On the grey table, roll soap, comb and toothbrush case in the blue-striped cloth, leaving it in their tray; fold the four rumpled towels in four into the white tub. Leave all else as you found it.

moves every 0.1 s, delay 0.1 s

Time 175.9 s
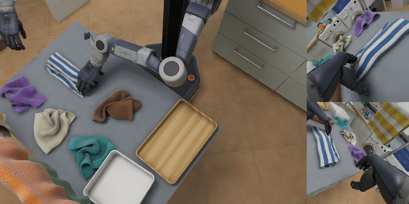C568 R353749421501599486507486401050t515515625i521579625m504579626r488580622l473582609e401734499 L427772384500600500577500564096t515512623i521395624m504394625r488393622l472398604e517712364

L495499497500506500500e499495499
L495500496500505500500
L494499497500505501500
L494499499500505501500
L494499500500504500500
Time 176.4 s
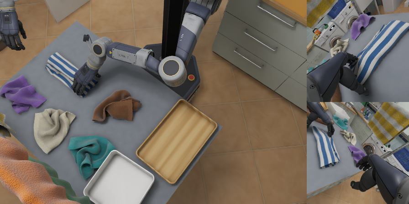C568 R353750421501599486507486401050t515515625i521579625m504579626r488580622l473582609e401734499 L423772382500600500583500556096t515512623i521395624m504394625r488393622l472398604e516710363

L494500501500503500500
L495500502500503500500
L495499504
L495499504500502501500
L495499503
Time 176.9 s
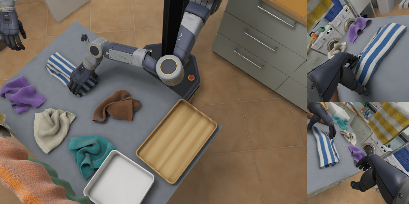C568 R353750421501599486507486401050t515515625i521579625m504579626r488580622l473582609e401734499 L419772383500600500586500551096t515512623i521395624m504394625r488393622l472398604e514710364

L495500503500501500500
L495499504500502500500
L495499504
L495499504500502500500
L495500504
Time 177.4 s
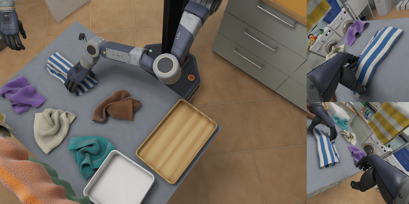C568 R353750421501599486507486401050t515515625i521579625m504579626r488580622l473582609e401734499 L416772385500600500587500548096t515512623i521395624m504394625r488393622l472398603e511710366

L494499503500502501500e493497503
L495499503l500498499
L496499503500501500500
hold
L500499501
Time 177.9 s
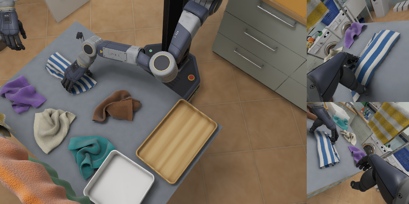C568 R353750421501599486507486401050t515515625i521579625m504579626r488580622l473582609e401734499 L412772387500600500589500546096t515512623i521395624m504394625r488393622l472396602e508709367

hold
hold
L503499498
L505499496500500499500
L507499495
L507498495501500499500
